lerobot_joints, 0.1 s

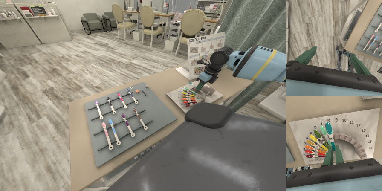R joints 121 106 -94 109 88 -81 7, 337 -592 82, 8 -1 -100, -5 -100 0, 9. L joints 146 59 -85 114 -67 108 -120, 422 287 301, 0 0 -100, 0 -100 0, 110. Torso joints 346. Base. Head -37 47. Camera 197 -48 486, 54 -41 -73, -61 -79 0
{"right_j1.pos": 120.6, "right_j2.pos": 105.6, "right_j3.pos": -94.3, "right_j4.pos": 109.4, "right_j5.pos": 87.7, "right_j6.pos": -80.8, "right_j7.pos": 6.7, "right_grip.pos": 8, "left_j1.pos": 146.0, "left_j2.pos": 59.0, "left_j3.pos": -84.9, "left_j4.pos": 114.2, "left_j5.pos": -66.8, "left_j6.pos": 108.1, "left_j7.pos": -120.4, "left_grip.pos": 100, "t1.pos": 345.6, "forward.pos": 0.0, "left.pos": 0.0, "turn_left.pos": 0.0, "pan.pos": -37.4, "tilt.pos": 47.0}

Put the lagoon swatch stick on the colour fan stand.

{"right_j1.pos": 118.4, "right_j2.pos": 102.7, "right_j3.pos": -95.9, "right_j4.pos": 106.7, "right_j5.pos": 87.8, "right_j6.pos": -80.7, "right_j7.pos": 7.0, "right_grip.pos": 0, "left_j1.pos": 146.0, "left_j2.pos": 59.0, "left_j3.pos": -84.9, "left_j4.pos": 114.2, "left_j5.pos": -66.8, "left_j6.pos": 108.1, "left_j7.pos": -120.4, "left_grip.pos": 100, "t1.pos": 345.6, "forward.pos": 0.0, "left.pos": 0.2, "turn_left.pos": 0.0, "pan.pos": -37.3, "tilt.pos": 47.0}
